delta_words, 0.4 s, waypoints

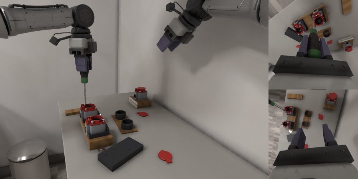R 121 26 643, -48 74 47, 70 -1 72, 50. L -181 115 617, 3 100 -1, 19 1 98, 29. Base. Camera 372, 1 30 95, 100 -4 0

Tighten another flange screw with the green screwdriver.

R right 0 L right 1 away 1 ccw 28 close 29 B500500500
